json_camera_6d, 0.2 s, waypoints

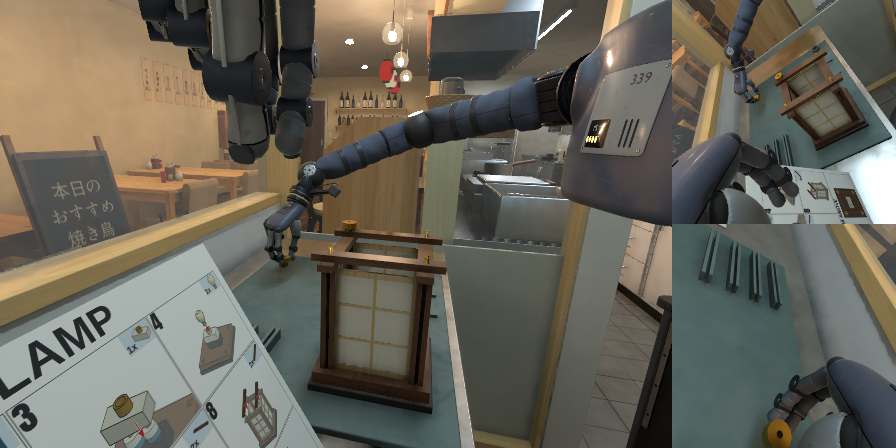R -129 82 884, -3 97 25, -67 17 -72, 18, tips 15 29 124, 24 62 125, 6 61 125, -10 43 56, -22 41 51. L -31 -41 147, -2 97 25, -5 24 -97, 20, tips 15 -29 124, 24 -65 125, 6 -64 125, -10 -40 66, -21 -39 60. Base. Camera 380, 2 -97 -24
{"right": {"position": [-0.129, 0.082, 0.884], "rotation": [0.742, 0.183, -0.645, -0.670, 0.166, -0.723], "gripper": 0.018, "thumb": [0.015, 0.029, 0.124], "index": [0.024, 0.062, 0.125], "middle": [0.006, 0.061, 0.125], "ring": [-0.010, 0.043, 0.056], "little": [-0.022, 0.041, 0.051]}, "left": {"position": [-0.031, -0.041, 0.147], "rotation": [0.998, 0.035, -0.047, -0.054, 0.244, -0.968], "gripper": 0.020, "thumb": [0.015, -0.029, 0.124], "index": [0.024, -0.065, 0.125], "middle": [0.006, -0.064, 0.125], "ring": [-0.010, -0.040, 0.066], "little": [-0.021, -0.039, 0.060]}, "base": [0.000, 0.000, 0.000]}

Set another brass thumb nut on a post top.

{"right": {"position": [-0.115, 0.072, 0.841], "rotation": [0.843, 0.143, -0.518, -0.537, 0.196, -0.820], "gripper": 0.003, "thumb": [0.017, 0.046, 0.119], "index": [0.022, 0.053, 0.123], "middle": [0.006, 0.055, 0.122], "ring": [-0.010, 0.042, 0.056], "little": [-0.021, 0.041, 0.051]}, "left": {"position": [-0.031, -0.042, 0.147], "rotation": [0.998, 0.035, -0.047, -0.054, 0.244, -0.968], "gripper": 0.020, "thumb": [0.015, -0.029, 0.125], "index": [0.023, -0.064, 0.126], "middle": [0.006, -0.064, 0.125], "ring": [-0.010, -0.040, 0.065], "little": [-0.021, -0.039, 0.059]}, "base": [0.000, 0.000, 0.000]}
